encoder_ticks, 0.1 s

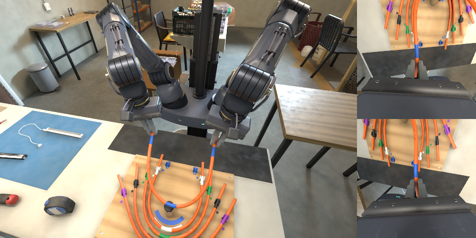R joints 3 28 30 84 -22 78 19, 475 -107 185, -3 18 -98, 20 -96 -19, 9. L joints -21 26 -5 83 -7 75 10, 477 107 184, -3 -18 -98, -14 -97 19, 9. Torso joints 398. Base. Camera 833 71 599, -71 -17 -68, -22 97 -1
2082,2367,2385,2998,1800,2940,2259,9,1814,2341,1995,2997,1970,2904,2166,9,398,0,0,2048

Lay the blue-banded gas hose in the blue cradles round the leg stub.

2024,2396,2353,3008,1799,2873,2431,0,1774,2378,1987,3002,1985,2845,2294,0,398,0,0,2048
